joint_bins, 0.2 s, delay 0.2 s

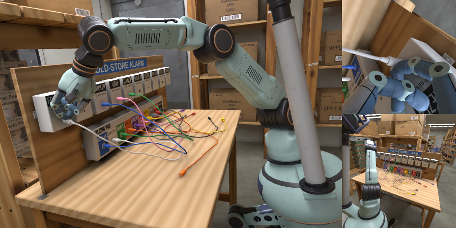R joints -50 30 50 -37 68 52, 554 427 222, 57 1 -82, 82 2 57, 10, tips 0 27 100, 5 1 139, -7 0 140. Torso joints 81. Base. Camera 43 893 371, 37 -89 -26, -93 -36 -8

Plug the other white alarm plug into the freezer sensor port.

128 128 129 128 128 128 13 128 128 126 128 128 128 128 128 128 128 128 128 128
